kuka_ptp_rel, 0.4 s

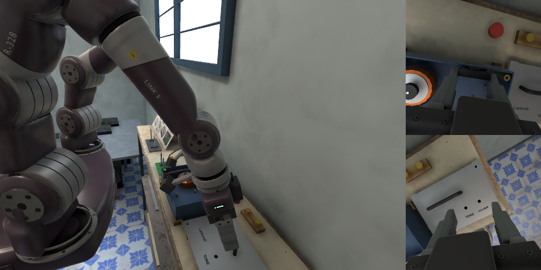R joints 18 -6 25 123 2 19 -2, 374 -290 1002, 29 -9 -95, -31 -95 -1, 61. L joints -33 16 32 98 -16 15 49, 438 -36 932, 32 -12 -94, 0 -99 13, 49. Torso joints 692. Base. Camera 196 -556 1336, 36 85 -38, 93 -37 5

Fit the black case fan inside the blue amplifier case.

R: PTP_REL {A1 -0.06, A2 0.00, A3 -0.01, A4 -0.01, A5 -0.09, A6 0.01, A7 0.14}
L: PTP_REL {A1 -1.95, A2 0.53, A3 1.71, A4 -3.16, A5 -8.13, A6 3.89, A7 8.33}
L: GRIP(42.6)
